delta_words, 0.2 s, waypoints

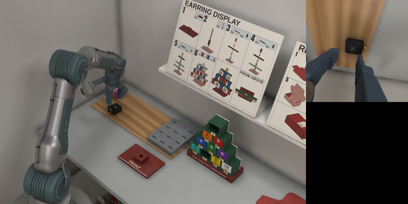R -202 1211 1535, -16 97 19, -77 -1 -63, 49. Base. Camera 1277, 0 62 78, 100 0 0

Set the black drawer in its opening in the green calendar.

R left 4 tipaway 2 cw 18 tipleft 1 B500500500
